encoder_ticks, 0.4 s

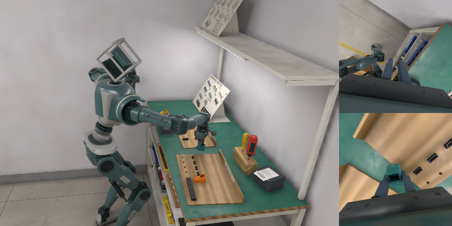R joints 99 67 -110 100 -89 77 -90, 447 -368 55, 0 0 -100, -84 -54 0, 34. L joints 140 96 -122 126 -83 107 -59, 300 399 181, 0 0 -100, 100 -3 0, 16. Torso joints 341. Base. Camera -507 -1593 997, 46 78 -42, 87 -48 5
3169,2809,792,3185,1034,2925,1020,34,3644,3137,659,3485,1109,3265,1380,16,341,0,0,2048

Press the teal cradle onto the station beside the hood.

3184,2674,802,3269,1049,2932,1105,0,3646,3135,662,3483,1113,3269,1381,16,339,0,0,2048
